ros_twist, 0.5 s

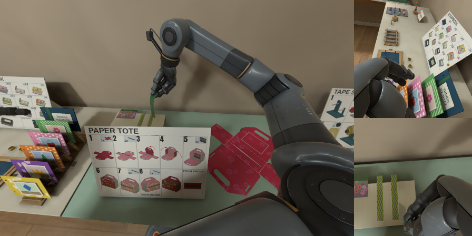R 555 -49 283, -18 69 -70, 49 -56 -67, 0, tips 17 40 124, 24 53 125, 6 53 124, -14 42 56. L 458 353 345, 64 -28 -72, -17 -96 23, 96, tips 17 13 122, 29 -106 123, 6 -107 125, -18 -107 121. Base. Head -16 46. Camera 127 -22 565, 67 -19 -72, -28 -96 0

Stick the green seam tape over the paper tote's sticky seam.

right_twist: {linear: {x: 0.022, y: -0.023, z: 0.030}, angular: {x: 0.50, y: 0.29, z: -0.86}}
right_gripper: {position: 0.000}
right_thumb: {thumb_x: 0.000, thumb_y: 0.000, thumb_z: 0.000}
right_index: {index_x: 0.000, index_y: 0.000, index_z: 0.000}
right_middle: {middle_x: 0.000, middle_y: 0.000, middle_z: 0.000}
right_ring: {ring_x: 0.000, ring_y: 0.000, ring_z: 0.000}
left_twist: {linear: {x: 0.000, y: 0.000, z: 0.000}, angular: {x: 0.00, y: 0.00, z: 0.00}}
left_gripper: {position: 0.096}
left_thumb: {thumb_x: 0.000, thumb_y: 0.000, thumb_z: 0.000}
left_index: {index_x: 0.000, index_y: 0.000, index_z: 0.000}
left_middle: {middle_x: 0.000, middle_y: 0.000, middle_z: 0.000}
left_ring: {ring_x: 0.000, ring_y: 0.000, ring_z: 0.000}
cmd_vel: {linear: {x: 0.000, y: 0.000}, angular: {z: 0.000}}
head: {pan: 0.00, tilt: 0.00}
